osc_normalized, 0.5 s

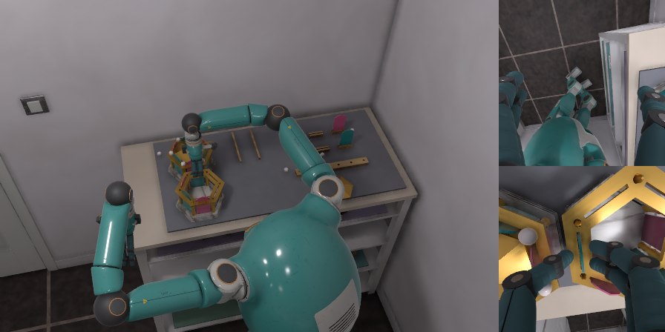R 543 -67 128, -7 4 -100, -83 55 8, 17, tips 0 -18 146, 12 16 146, -12 16 146. L 355 340 287, 0 1 -100, 73 -69 -1, 126, tips 0 75 145, 12 -74 147, -12 -74 147. Base. Camera -521 710 1682, 46 -46 -76, -69 -72 1

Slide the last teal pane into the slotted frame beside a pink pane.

[-0.015, -0.039, 0.151, 0.000, 0.000, 0.000, 0.56, 0.000, -0.020, 0.000, 0.000, 0.019, 0.000, 0.000, 0.026, 0.000, 0.000, 0.000, 0.000, 0.000, 0.000, 0.000, -1.00, 0.000, 0.000, 0.000, 0.000, 0.000, 0.000, 0.000, 0.000, 0.000, 0.000, 0.000, 0.000]
